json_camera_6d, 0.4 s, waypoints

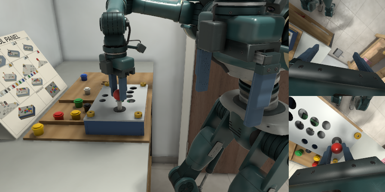R -80 -6 683, 2 91 42, 70 29 -66, 33. L 121 3 335, 1 91 42, 32 39 -86, 110. Base. Camera 401, -1 -91 -42
{"right": {"position": [-0.080, -0.006, 0.683], "rotation": [0.717, -0.305, 0.627, 0.697, 0.290, -0.656], "gripper": 0.033}, "left": {"position": [0.121, 0.003, 0.335], "rotation": [0.946, -0.147, 0.290, 0.325, 0.394, -0.860], "gripper": 0.110}, "base": [0.000, 0.000, 0.000]}

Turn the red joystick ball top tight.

{"right": {"position": [-0.080, -0.006, 0.684], "rotation": [0.997, 0.013, -0.076, -0.075, 0.418, -0.906], "gripper": 0.027}, "left": {"position": [0.121, 0.003, 0.335], "rotation": [0.946, -0.147, 0.290, 0.325, 0.395, -0.860], "gripper": 0.110}, "base": [0.000, 0.000, 0.000]}
